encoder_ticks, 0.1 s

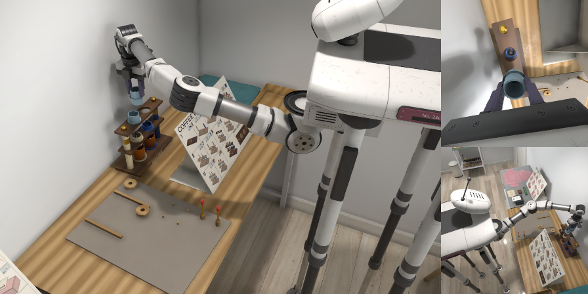R joints -16 107 93 57 73 97 55, 866 -157 316, -1 0 -100, -99 13 1, 41. Torso joints 685. Base. Camera 217 1004 1126, 20 -74 -64, -96 -28 1
1871,3267,3110,2702,2884,3148,2677,41,685,0,0,2048

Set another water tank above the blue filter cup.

1918,3247,3122,2687,2895,3130,2649,36,684,0,0,2048
